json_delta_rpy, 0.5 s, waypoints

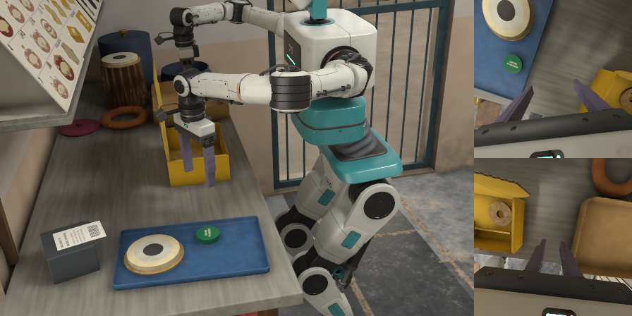R 445 -286 162, -1 0 -100, 1 -100 0, 34. L 461 237 114, 0 -1 -100, 47 -88 0, 100. Base. Camera 503 1495 803, -10 -88 -46, -99 15 -6

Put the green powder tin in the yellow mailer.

{"right": {"position": {"x": 0.1, "y": -0.1, "z": 0.3}, "rotation": {"roll": -0.1, "pitch": 0.0, "yaw": 0.0}}, "left": {"position": {"x": -1.0, "y": 139.2, "z": -38.8}, "rotation": {"roll": 0.3, "pitch": 0.1, "yaw": 12.0}}}
